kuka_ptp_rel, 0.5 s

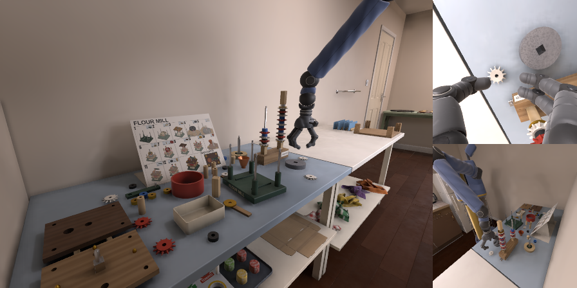R joints 63 128 -122 98 -35 10 57, -67 -918 78, 1 1 -100, 100 5 1, 51, tips 0 -37 161, 15 36 162, -15 36 162. Torso joints 797. Base. Camera 608 9 376, -19 -95 -25, -98 20 -1

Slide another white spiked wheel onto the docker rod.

PTP_REL {A1 2.91, A2 -1.70, A3 -5.15, A4 -4.05, A5 2.73, A6 0.84, A7 -0.31}
